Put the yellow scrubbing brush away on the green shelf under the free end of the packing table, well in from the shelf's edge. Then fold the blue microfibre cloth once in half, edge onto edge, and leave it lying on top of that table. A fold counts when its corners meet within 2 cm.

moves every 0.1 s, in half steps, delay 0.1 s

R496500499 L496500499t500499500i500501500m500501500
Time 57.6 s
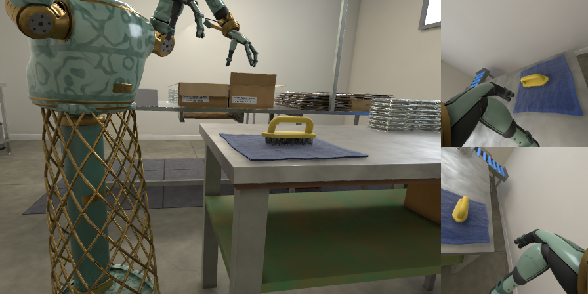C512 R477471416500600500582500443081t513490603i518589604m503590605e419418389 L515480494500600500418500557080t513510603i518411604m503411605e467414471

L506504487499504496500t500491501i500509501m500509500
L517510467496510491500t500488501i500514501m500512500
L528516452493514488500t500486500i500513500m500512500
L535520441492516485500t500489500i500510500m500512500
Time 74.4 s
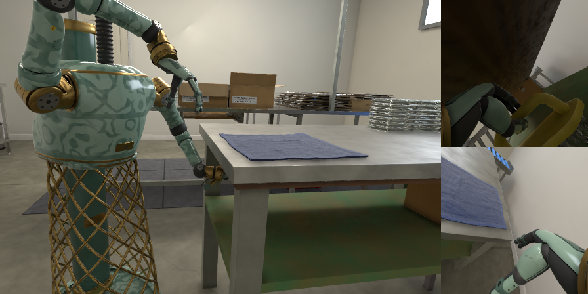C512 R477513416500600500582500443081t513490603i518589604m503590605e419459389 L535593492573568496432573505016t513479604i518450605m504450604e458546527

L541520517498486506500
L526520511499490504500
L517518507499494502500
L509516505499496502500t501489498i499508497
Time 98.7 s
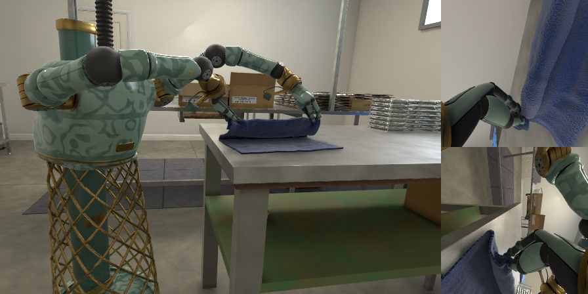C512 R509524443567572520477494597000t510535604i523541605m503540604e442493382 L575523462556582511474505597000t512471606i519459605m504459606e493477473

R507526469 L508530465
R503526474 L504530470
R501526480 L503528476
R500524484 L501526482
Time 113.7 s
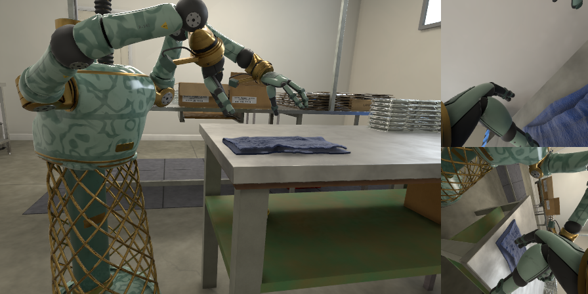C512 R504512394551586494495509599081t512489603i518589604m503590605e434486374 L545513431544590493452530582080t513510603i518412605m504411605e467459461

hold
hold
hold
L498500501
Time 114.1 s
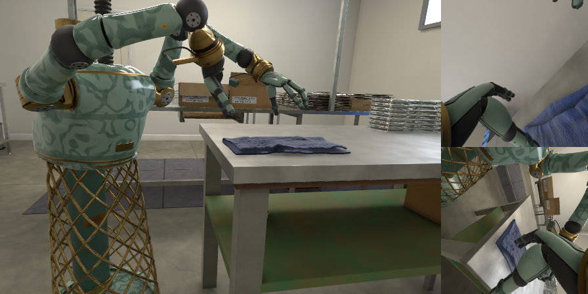C512 R504512394551586495495509599081t512489603i518589604m503590605e434486374 L546513431544590493452530582080t513510603i518412605m504411605e467459461

hold
hold
hold
hold
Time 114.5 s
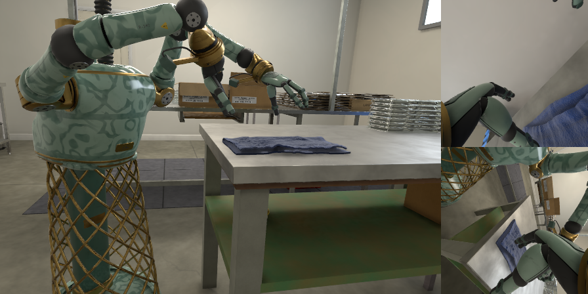C512 R504512394551586495495509599081t512489603i518589604m503590605e434486374 L546513431544590493452530582080t513510603i518412605m504411605e467460461

hold
hold
hold
hold
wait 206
done
